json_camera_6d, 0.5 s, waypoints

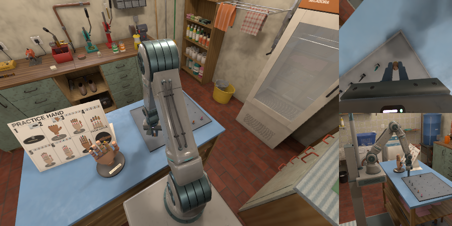R -93 134 847, 1 68 74, -100 -1 3, 15. Base. Camera 777, 0 -68 -74
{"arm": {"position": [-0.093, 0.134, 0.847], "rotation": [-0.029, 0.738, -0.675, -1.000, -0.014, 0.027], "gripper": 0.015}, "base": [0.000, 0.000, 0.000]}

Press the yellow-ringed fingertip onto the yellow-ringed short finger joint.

{"arm": {"position": [-0.225, 0.110, 0.696], "rotation": [-0.587, 0.596, -0.549, -0.810, -0.430, 0.399], "gripper": 0.000}, "base": [0.000, 0.000, 0.000]}
